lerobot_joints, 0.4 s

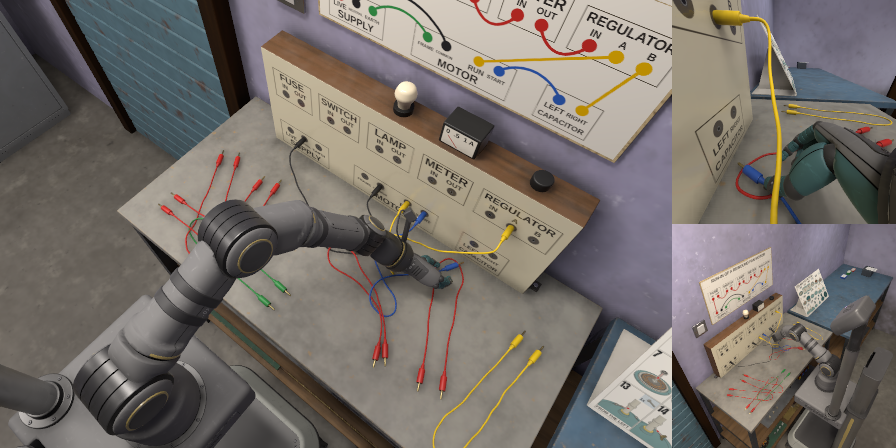R joints 3 57 -12 83 102 -36 2, 607 -235 833, 63 -22 -74, -32 -95 0, 15, tips 12 20 105, 13 59 105, 5 37 62. Torso joints 544. Base. Camera 144 -317 1739, 39 32 -86, 63 -78 0
{"j1.pos": 2.6, "j2.pos": 57.4, "j3.pos": -12.1, "j4.pos": 83.3, "j5.pos": 102.4, "j6.pos": -35.5, "j7.pos": 1.9, "grip.pos": 18, "thumb_x.pos": 12.4, "thumb_y.pos": 20.3, "thumb_z.pos": 104.8, "index_x.pos": 12.8, "index_y.pos": 58.7, "index_z.pos": 105.2, "middle_x.pos": 5.4, "middle_y.pos": 36.6, "middle_z.pos": 62.3, "t1.pos": 543.9, "forward.pos": 0.0, "left.pos": 0.0, "turn_left.pos": 0.0}

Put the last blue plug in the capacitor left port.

{"j1.pos": 4.0, "j2.pos": 60.6, "j3.pos": -10.7, "j4.pos": 77.9, "j5.pos": 104.4, "j6.pos": -36.6, "j7.pos": -1.4, "grip.pos": 19, "thumb_x.pos": 12.4, "thumb_y.pos": 20.1, "thumb_z.pos": 104.8, "index_x.pos": 12.4, "index_y.pos": 58.6, "index_z.pos": 105.2, "middle_x.pos": 5.3, "middle_y.pos": 36.7, "middle_z.pos": 62.0, "t1.pos": 543.8, "forward.pos": 0.0, "left.pos": 0.0, "turn_left.pos": 0.0}
